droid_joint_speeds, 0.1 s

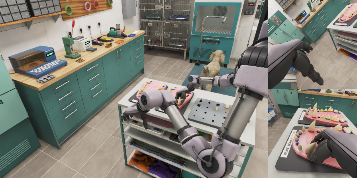R joints 25 2 48 33 -47 -7, 569 -198 48, -14 45 -88, 99 0 -15, 9, tips 14 29 124, 22 61 125, 5 45 63, -12 43 56, -28 40 51. L joints -6 35 124 25 -76 19, 445 380 298, 0 0 -100, -100 0 0, 96, tips 15 12 123, 26 -105 124, 5 -106 125, -16 -106 122, -40 -102 103. Torso joints 702. Base. Camera -77 859 922, 64 -57 -52, -69 -72 -5

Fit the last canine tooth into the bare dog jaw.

[0.01, 0.00, -0.01, 0.00, 0.00, 0.00, 0.90, 0.000, 0.000, 0.000, 0.000, 0.011, 0.000, 0.000, 0.000, 0.000, 0.000, 0.000, 0.000, 0.000, 0.000, 0.000, 0.01, 0.00, 0.00, 0.00, 0.00, 0.00, 0.00, 0.000, 0.000, 0.000, 0.000, 0.000, 0.000, 0.000, 0.000, 0.000, 0.000, 0.000, 0.000, 0.000, 0.000, 0.000, 0.000, 0.000, 0.000, 0.00]
